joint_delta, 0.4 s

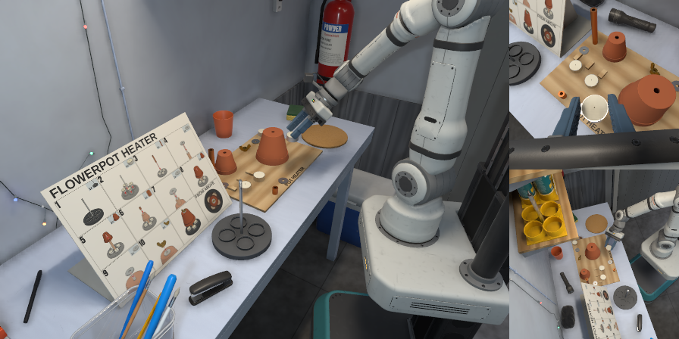R joints 53 -1 138 62 47 62, 389 -204 973, 65 20 -73, 32 -95 2, 36. Torso joints 410. Camera 366 763 1500, 12 -81 -57, -99 -15 0

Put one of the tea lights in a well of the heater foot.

R346497497489518497497
